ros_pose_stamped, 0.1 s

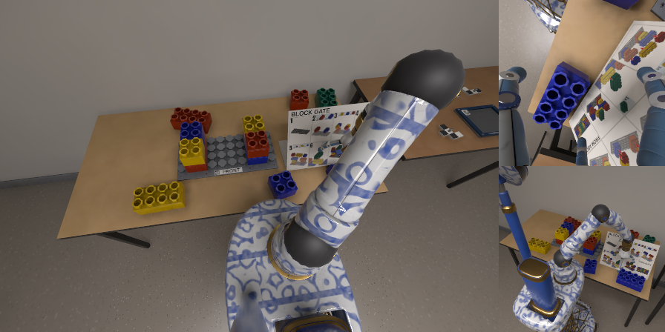R 386 -306 174, 0 1 -100, 100 -2 0, 142, tips 0 -92 140, 80 46 140, -79 46 141. Base. Head -8 60. Camera 6 142 859, 50 -7 -87, -14 -99 0
pose: {position: {x: 0.3864, y: -0.3056, z: 0.1743}, orientation: {x: -0.715, y: -0.699, z: -0.002, w: 0.003}}
gripper: {position: 0.1421}
thumb: {thumb_x: 0.0000, thumb_y: -0.0921, thumb_z: 0.1405}
index: {index_x: 0.0796, index_y: 0.0456, index_z: 0.1404}
middle: {middle_x: -0.0793, middle_y: 0.0459, middle_z: 0.1408}
base: {forward: 0.0000, left: 0.0000, turn_left: 0.000}
head: {pan: -0.141, tilt: 1.046}

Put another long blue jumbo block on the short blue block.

pose: {position: {x: 0.3820, y: -0.3597, z: 0.1551}, orientation: {x: -0.718, y: -0.696, z: -0.001, w: -0.003}}
thumb: {thumb_x: 0.0000, thumb_y: -0.0928, thumb_z: 0.1401}
index: {index_x: 0.0797, index_y: 0.0455, index_z: 0.1403}
middle: {middle_x: -0.0801, middle_y: 0.0455, middle_z: 0.1407}
